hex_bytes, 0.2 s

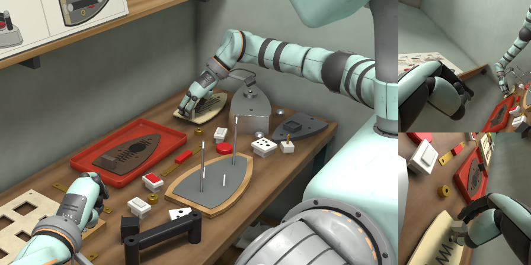R -4 617 1217, -28 92 27, -69 0 -72, 24, tips 13 21 104, 20 57 105, 6 58 105. L -133 484 665, 18 53 83, -12 85 -51, 0, tips 18 -37 67, 15 -39 104, 5 -37 62. Base. Camera 650, 1 49 87, 100 -3 0

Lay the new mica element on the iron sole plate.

800800800800800800CBA7FF8278008017D08008007D8800800800800800800800FFF800800800800800800800800800800800800
